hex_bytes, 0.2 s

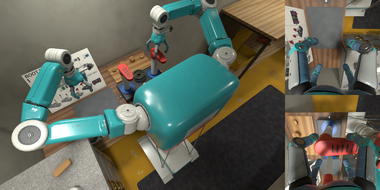R 55 619 699, -1 100 1, -22 0 -98, 87, tips 0 -50 123, 50 0 123, 0 50 123, -50 0 123. L -343 604 424, 1 100 1, 98 -1 -20, 87, tips 0 50 123, 50 0 123, 0 -50 123, -49 0 123. Base. Camera 914, -5 85 53, 100 6 0

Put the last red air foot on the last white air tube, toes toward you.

8B676F69F77A7947E85068008008008008008008008008008008008008008008008008008004FA800800800800800800800800800800800800800800800
